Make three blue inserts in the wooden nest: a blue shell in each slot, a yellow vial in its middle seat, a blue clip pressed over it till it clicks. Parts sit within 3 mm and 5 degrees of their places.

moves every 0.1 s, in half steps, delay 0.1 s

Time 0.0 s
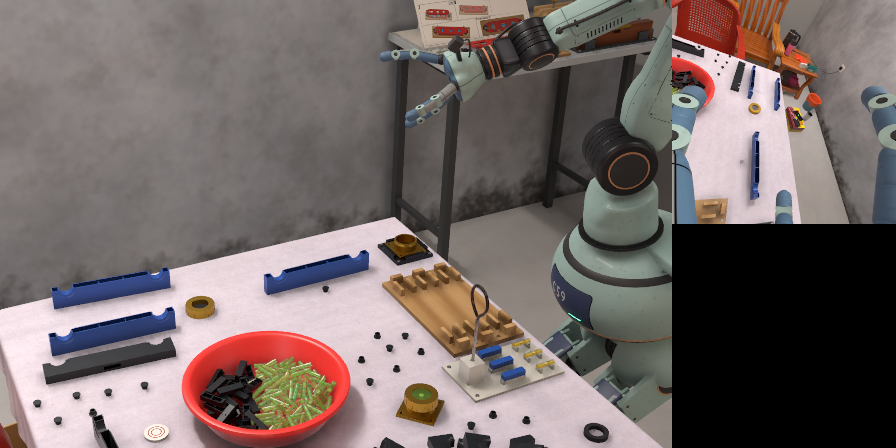C529 R534661667408538488487501599142t500418647i571541647m429541647e673607678

hold
R500506500
R500520500e498518499
R498536499e499536497
R499548497e498546496
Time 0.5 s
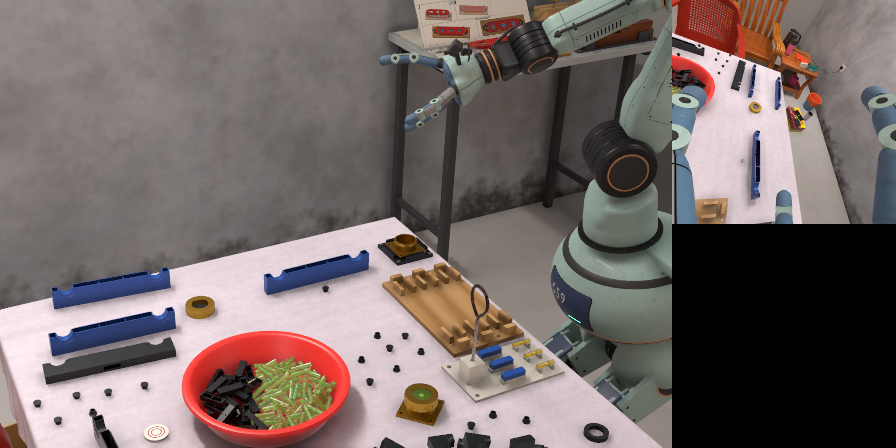C529 R534664667408538488487501599142t500418647i571541647m429541647e672608678

R498554499e494544494
R498550499e497544494
R500542500e502546492
R500538500e505548491
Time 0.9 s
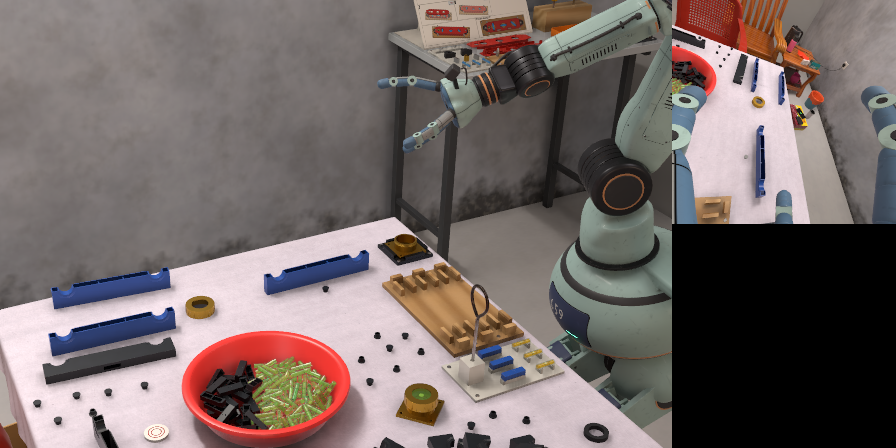C529 R533675666408538488487501599142t500418647i571541647m429541647e672618677

R500532500e508552491
R503518499e512546491
hold
R502498501
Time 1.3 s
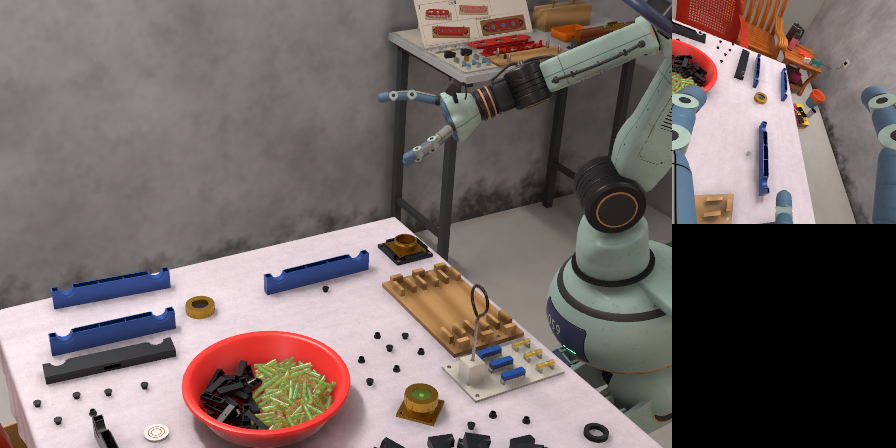C529 R534681666408538488487501599142t500418647i571541647m429541647e673628675

hold
hold
hold
R480506514506504497500t500512500i490494500m510494500
R461514531511510493500
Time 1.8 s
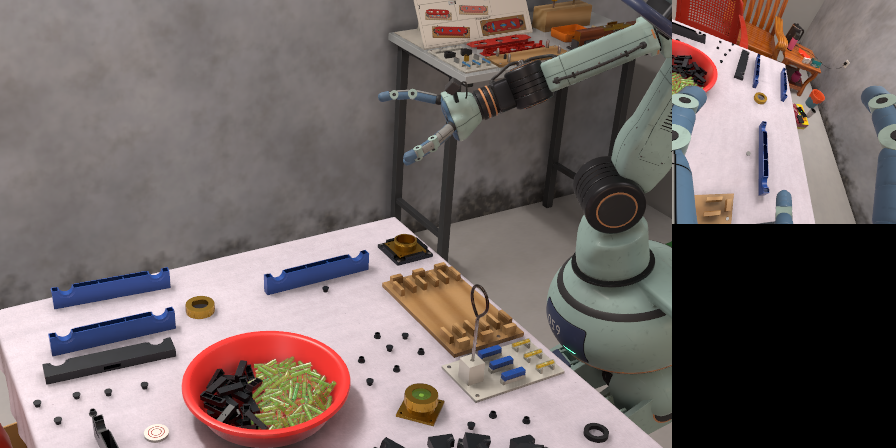C529 R534681666408538488487501599142t500418647i571541647m429541647e674629675

R444526544517514487500t500511500i491495500m509495500
R438536550519514483500t500507499i491495499m509495499
R437548551520514477500t500506500i491495500m509495500
R441556549520510474500t500505500i491495500m509495500
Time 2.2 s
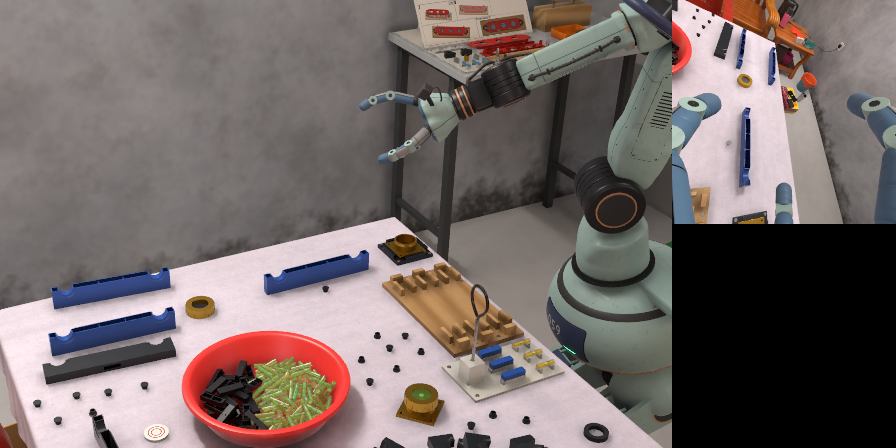C529 R523686675411546500495490599120t500432647i559534647m441534647e659624673

R450564542515506470500t500506500i490494500m510494500e404492494
R455572536515502467500t500507500i490494500m510494500
R457588526512498460500t500508500i490494500m510494500
R456588516507492460500t500508500i490494500m510494500
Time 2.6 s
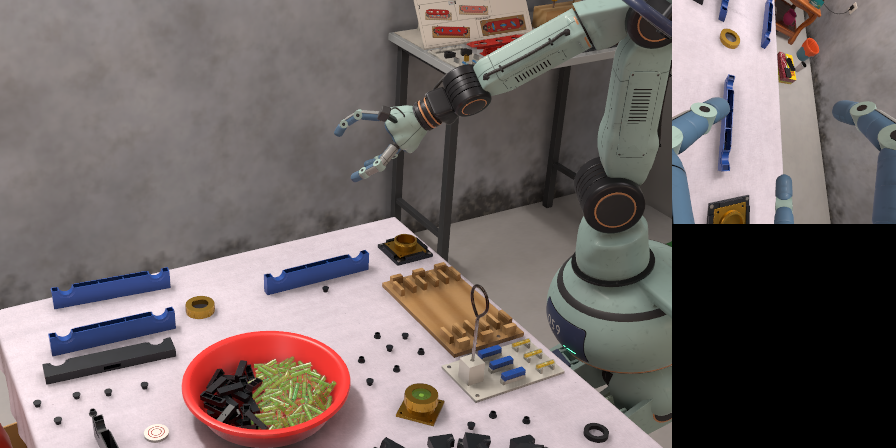C529 R513701684423562512497478598097t500439647i547527647m453527647e638622672

R464590509502488464500t500508500i491495500m509495500
R469588501499486467500t500508500i496498500m504498500
R468590491493482468500t500508500i497498500m503498500
R468590483488478472500t500500499i498499500m502499500
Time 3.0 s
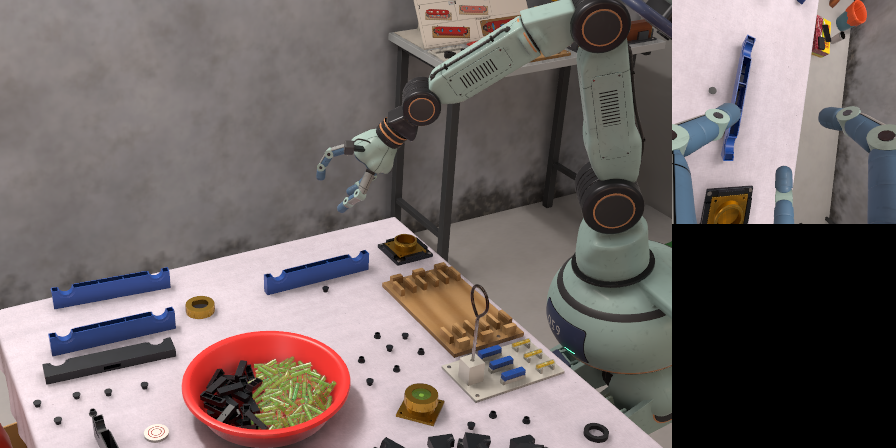C529 R505720686442581508483478596075t500449647i537521647m463521647e615625673

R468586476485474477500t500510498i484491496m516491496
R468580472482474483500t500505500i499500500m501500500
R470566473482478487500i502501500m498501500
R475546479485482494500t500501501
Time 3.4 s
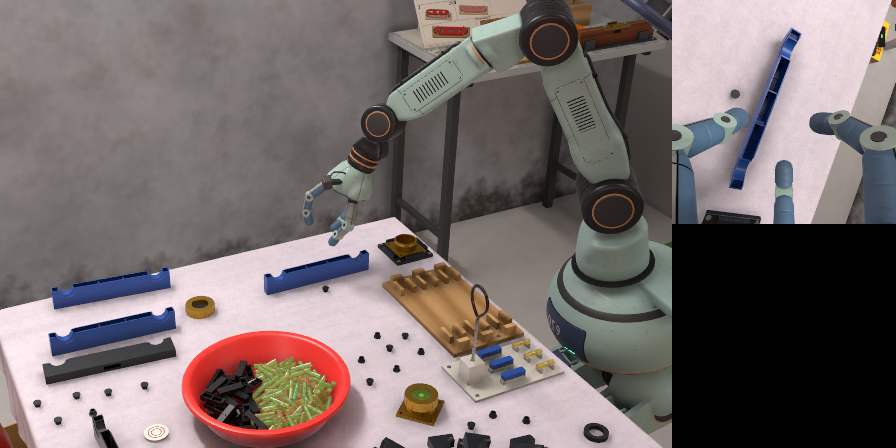C529 R498740681458590491464493593056t500458646i529517645m471517645e595633676

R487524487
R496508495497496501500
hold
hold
